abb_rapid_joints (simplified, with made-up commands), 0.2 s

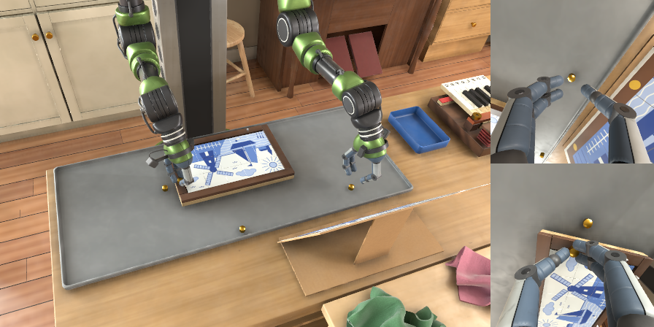R joints 1 0 100 14 -65 157, 518 -207 818, -5 -2 -100, -94 -34 5, 5, tips 0 -12 144, 12 10 146, -12 11 146. L joints 3 23 71 -12 -59 -160, 666 267 831, -5 -2 -100, 94 34 -5, 26, tips 0 22 146, 12 -21 147, -12 -21 146. Torso joints 657. Base. Camera 1275 -333 1704, -63 26 -73, 35 94 4
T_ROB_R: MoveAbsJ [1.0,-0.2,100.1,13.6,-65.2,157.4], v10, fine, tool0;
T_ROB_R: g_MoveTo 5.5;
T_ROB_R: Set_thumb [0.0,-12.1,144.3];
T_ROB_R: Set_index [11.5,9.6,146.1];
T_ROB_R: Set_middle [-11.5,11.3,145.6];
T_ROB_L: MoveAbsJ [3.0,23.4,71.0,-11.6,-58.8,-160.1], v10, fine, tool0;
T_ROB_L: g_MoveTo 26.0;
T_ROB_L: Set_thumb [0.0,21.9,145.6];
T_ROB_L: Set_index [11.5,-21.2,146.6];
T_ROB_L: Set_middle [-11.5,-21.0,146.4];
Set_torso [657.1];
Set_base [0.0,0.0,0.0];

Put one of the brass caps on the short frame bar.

T_ROB_R: MoveAbsJ [1.1,-0.3,99.6,13.7,-64.6,157.2], v20, fine, tool0;
T_ROB_R: g_MoveTo 0.0;
T_ROB_R: Set_thumb [0.0,-7.0,142.3];
T_ROB_R: Set_index [11.5,4.2,144.0];
T_ROB_R: Set_middle [-11.5,5.7,143.3];
T_ROB_L: g_MoveTo 25.9;
T_ROB_L: Set_thumb [0.0,22.2,145.7];
T_ROB_L: Set_index [11.5,-21.1,146.9];
T_ROB_L: Set_middle [-11.5,-20.7,146.2];
Set_base [-0.1,0.1,0.0];
